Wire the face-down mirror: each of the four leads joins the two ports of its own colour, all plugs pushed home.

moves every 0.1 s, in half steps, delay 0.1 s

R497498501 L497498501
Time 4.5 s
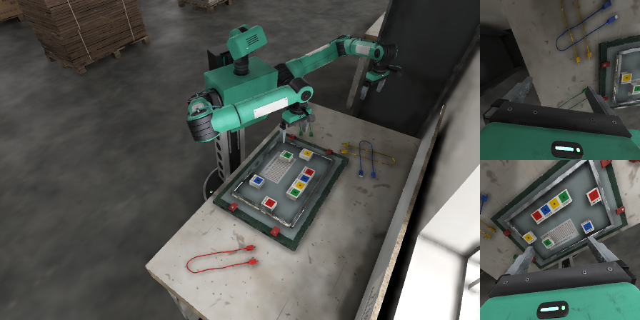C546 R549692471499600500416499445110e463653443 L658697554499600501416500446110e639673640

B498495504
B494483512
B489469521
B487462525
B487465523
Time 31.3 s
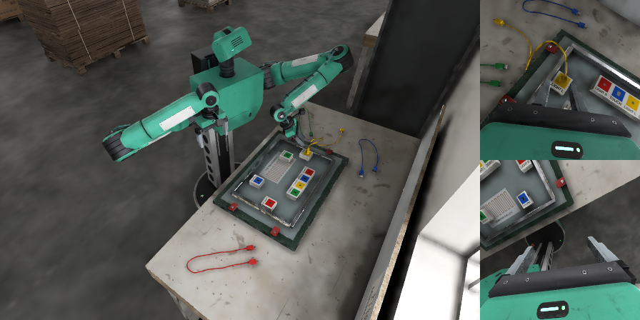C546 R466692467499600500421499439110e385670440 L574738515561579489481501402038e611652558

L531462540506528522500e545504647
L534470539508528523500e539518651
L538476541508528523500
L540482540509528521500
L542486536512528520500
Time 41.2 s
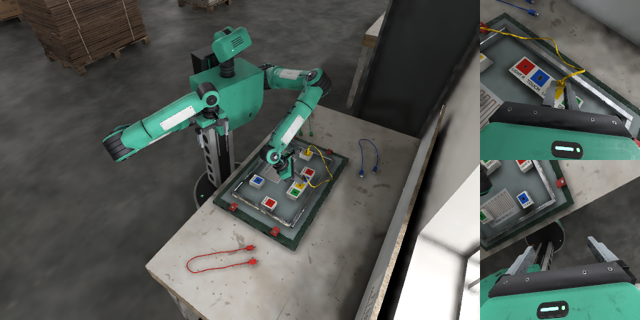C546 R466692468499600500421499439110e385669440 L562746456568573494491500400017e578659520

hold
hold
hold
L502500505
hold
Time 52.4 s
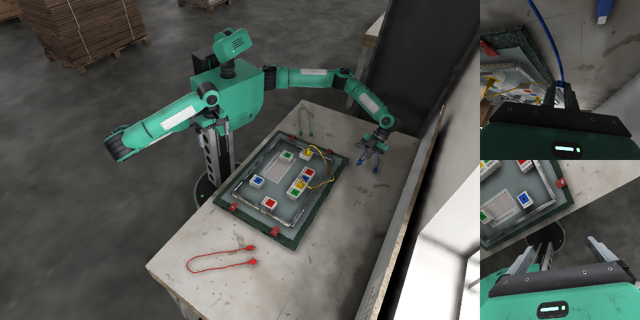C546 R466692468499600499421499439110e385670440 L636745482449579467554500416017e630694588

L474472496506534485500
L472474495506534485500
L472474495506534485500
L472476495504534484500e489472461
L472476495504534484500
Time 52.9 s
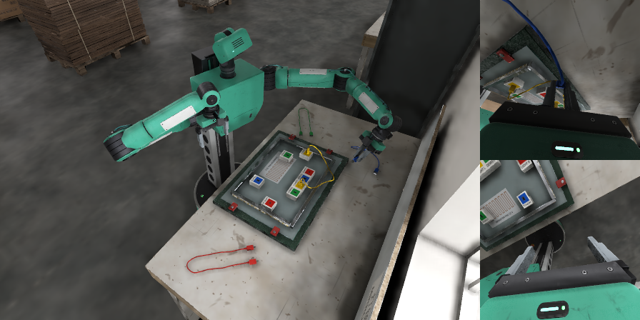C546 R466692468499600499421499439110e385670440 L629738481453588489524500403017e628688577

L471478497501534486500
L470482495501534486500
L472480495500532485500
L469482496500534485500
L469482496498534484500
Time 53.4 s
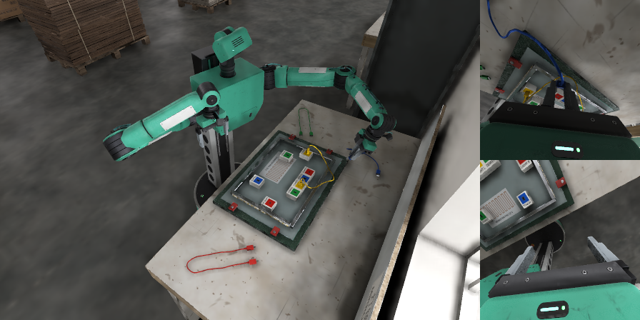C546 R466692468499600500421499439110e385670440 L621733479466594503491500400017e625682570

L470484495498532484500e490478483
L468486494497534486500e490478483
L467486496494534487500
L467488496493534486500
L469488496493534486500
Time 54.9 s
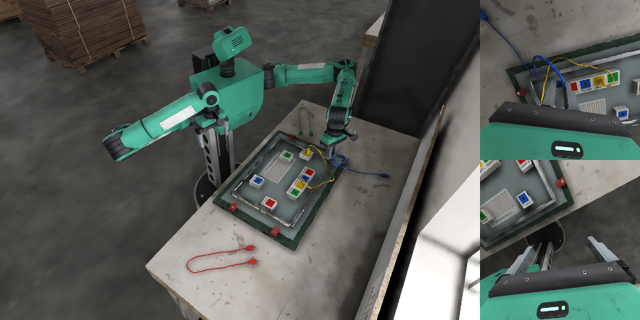C546 R466692468499600500421499439110e385669440 L594726473505599491412500453017e622672567

L465502497485534494500
L465504497484534496500
L464506494486534499500e504510506
L465508495486534499500e504510506
L465510495484534498500
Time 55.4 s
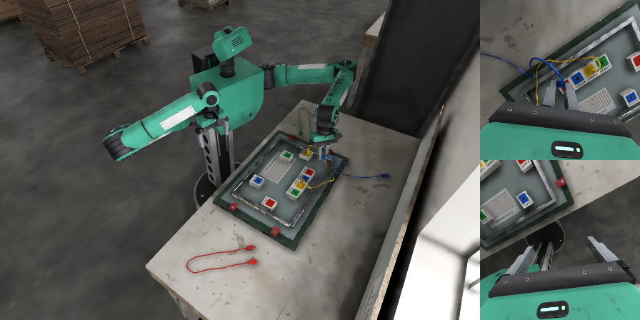C546 R466692468499600500421499439110e385670440 L585727471504597476401500483017e624674569

L465514497483534500500
L467516498485534500500
L467520496485534500500
L467524496486534503500
L470526495485534505500
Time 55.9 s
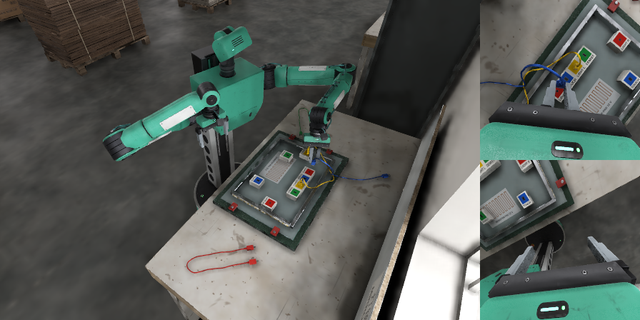C546 R466692468499600500421499439110e385669440 L576732470494592461401500516017e626680572

L474530496485534505500
L479534498485532505500e509536516
L485534500487530506500
L488534502489528506500
L493530502489522506500
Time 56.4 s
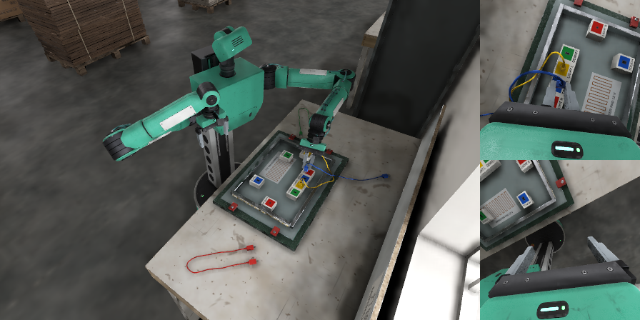C546 R466692468499600500421499439110e385669440 L569741468476586454411500546017e628690575

L497524501491518505500
L499512502
hold
hold
hold
hold
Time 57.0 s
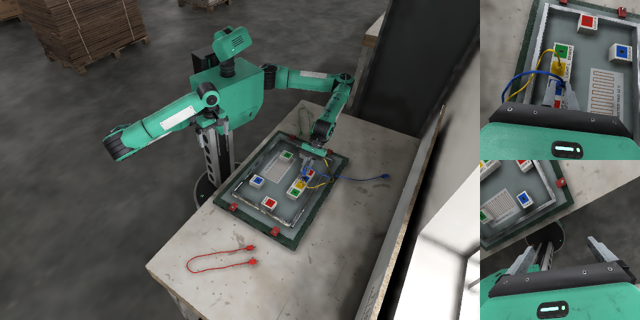C546 R466692468499600500421499439110e385669440 L568746468467582453418500557017e628697577

L500498504
hold
hold
hold
L507508498
L514518497501500503500
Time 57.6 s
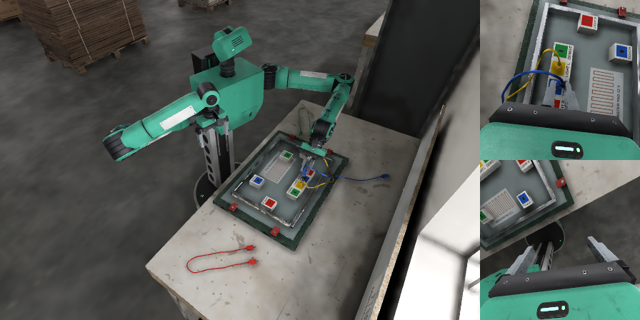C546 R466692468499600499421499439110e385669440 L569746468467582453418500557017e628697578

L509516499
L504510501
L499508502
L499508504
L499506504
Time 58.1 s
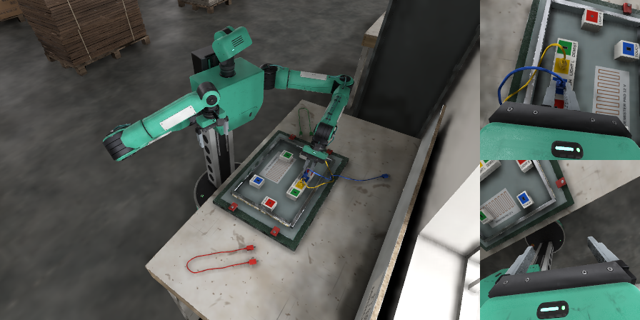C546 R466692468499600499421499439110e385669440 L570750467466582454418498557017e628699578

L499506502
L499506502
hold
hold
L499514502
L499520504
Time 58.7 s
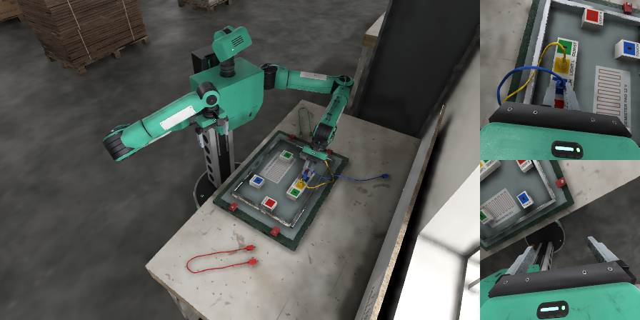C546 R466692468499600499421499439110e385669440 L570751467466582453418499557017e628700578

L499522504
L499522504
L499526502
L499528502
hold
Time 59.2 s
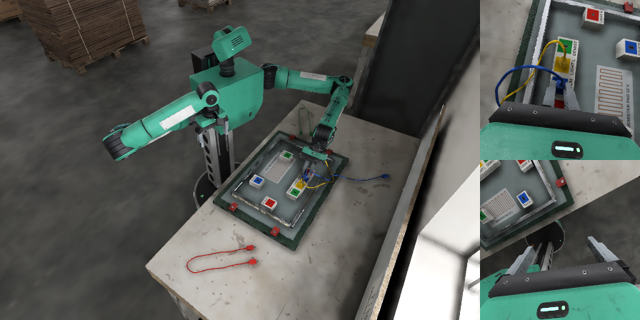C546 R466692468499600499421499439110e385669440 L570753468466581452418499557017e628701578

L499520504
hold
hold
L499512504e498496493
L499506502e499490491
L499500502e498496493
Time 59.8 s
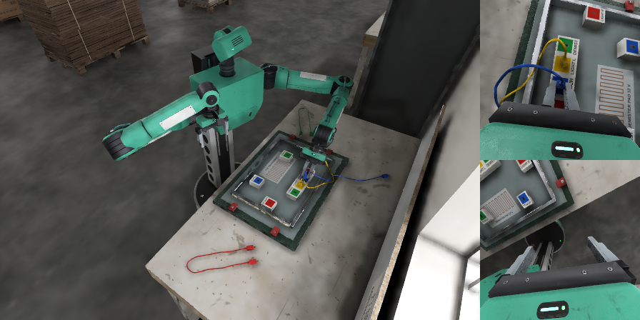C546 R466692468499600499421499439110e385669440 L570753467466581452418499557017e628701578

L499498502e498496493
L499496502e498494493
hold
hold
hold
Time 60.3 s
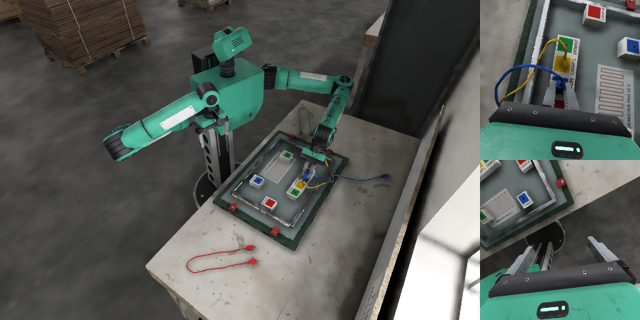C546 R466692468499600500421499439110e385670440 L570753467466582453418498557017e628700577

L500496504500500500521
hold
hold
L499500502
L501496503
L511474515
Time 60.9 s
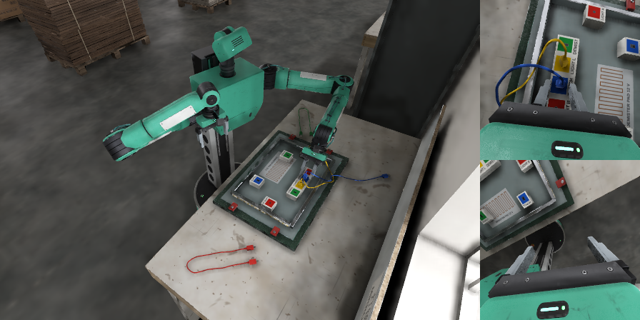C546 R466692468499600499421499439110e385670440 L570753468466582454418498557038e628700578

L526450527501500498500
L543436534509506493500
L556432533518510488500
L567438526522512483500
L574446520523516481500e495452490
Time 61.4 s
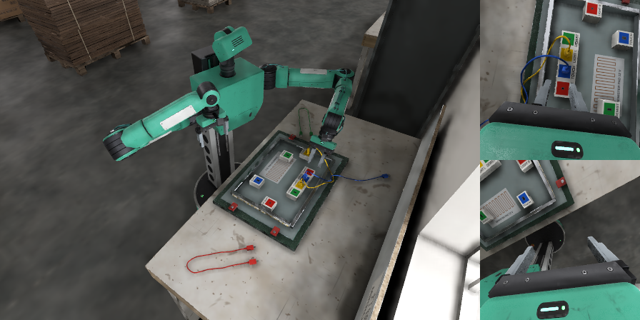C546 R466692468499600499421499439110e385670440 L581738475470588463421499561038e630693583

L575456517525516480500
L577464513524516477500
L577474511522516476500
L578480509522516476500
L579484507523514475500
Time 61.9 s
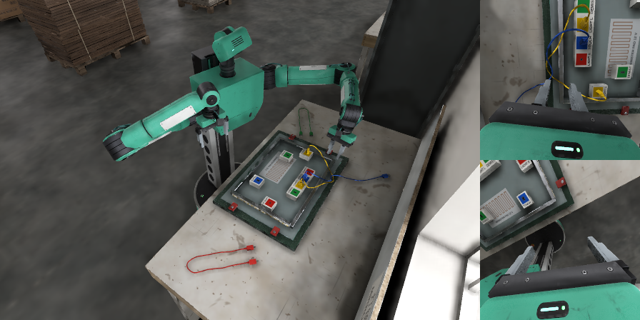C546 R466692468499600499421499439110e385670440 L602729479484598487432499573038e628682579

L576488504521514474500e485470462
L576492504519516473500
L576496504519516473500
L576500504519516473500
L576502504518516471500
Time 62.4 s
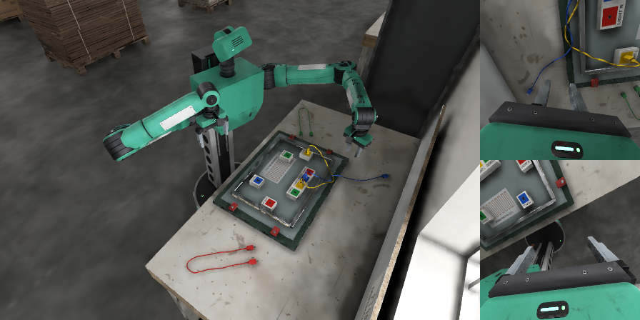C546 R466692468499600499421499439110e385669440 L623727479507600507443498582038e624676570

L574504503516516470500
L572508503514516471500e488490476
L574512503514516471500
L572514503514516471500
L572520503514518469500
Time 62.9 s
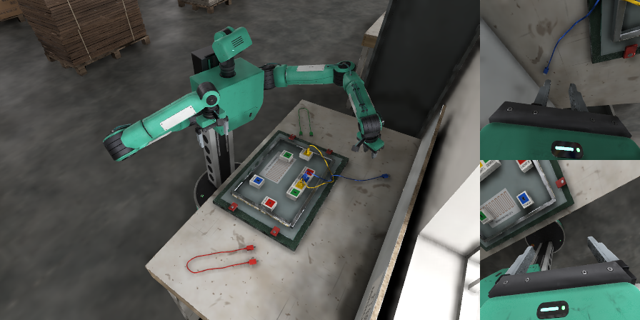C546 R466692468499600499421499439110e385670440 L644729479535592518456499590038e621673564

L572526503512516470500
L571532500510516469500
L568538501510518469500
L564548502510516469500e497522486
L561556503507516471500e498524484
